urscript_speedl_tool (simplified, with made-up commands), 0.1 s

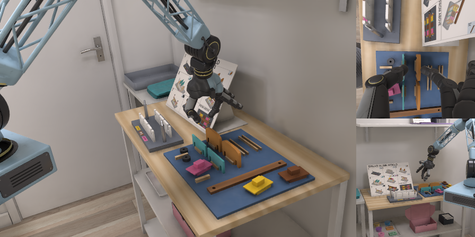R 45 489 1074, -1 95 31, 92 -10 37, 31, tips 0 -31 176, 30 124 157, 0 23 178, -30 122 160. Camera 633, -4 42 91, 99 11 0

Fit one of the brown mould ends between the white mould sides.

speedl(in_tool([-0.086, 0.046, 0.035, 0.00, 0.00, 0.00]), a=5)
rq_move(231)
set_thumb([0.000, 0.026, 0.004])
set_index([0.000, 0.000, 0.000])
set_middle([0.000, 0.019, 0.004])
set_ring([0.000, 0.000, 0.000])
